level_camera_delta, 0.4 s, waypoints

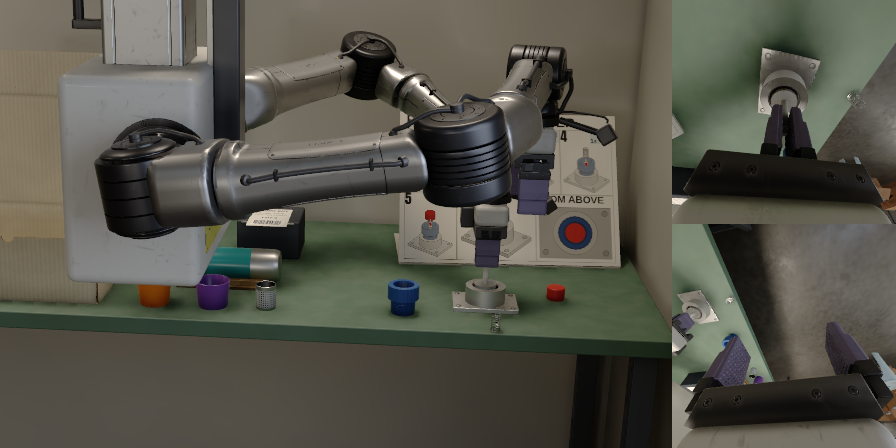R 277 401 1511, 0 100 0, -5 0 -100, 94. L 269 591 1805, 0 100 0, -5 0 -100, 8. Camera 675, 1 28 96, 100 -2 0

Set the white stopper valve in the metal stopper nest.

R500500500 L500515500499500500492
